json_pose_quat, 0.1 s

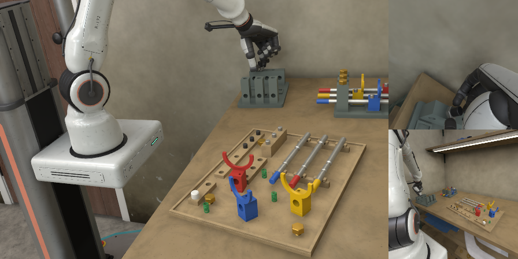R 446 513 68, 21 -6 -98, 21 98 -2, 14, tips 25 41 155, 25 92 157, 9 62 105, -14 57 94, -30 56 83. Base. Camera 766 -903 541, -36 83 -42, 93 34 -13
{"arm": {"position": [0.446, 0.513, 0.068], "rotation": [0.108, 0.104, 0.989, -0.020], "gripper": 0.014, "thumb": [0.025, 0.041, 0.155], "index": [0.025, 0.092, 0.157], "middle": [0.009, 0.062, 0.105], "ring": [-0.014, 0.057, 0.094], "little": [-0.030, 0.056, 0.083]}, "base": [0.000, 0.000, 0.000]}

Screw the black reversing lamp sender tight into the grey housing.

{"arm": {"position": [0.445, 0.514, 0.068], "rotation": [0.104, 0.030, 0.994, -0.008], "index": [0.025, 0.093, 0.157], "middle": [0.009, 0.062, 0.106], "little": [-0.030, 0.055, 0.084]}}
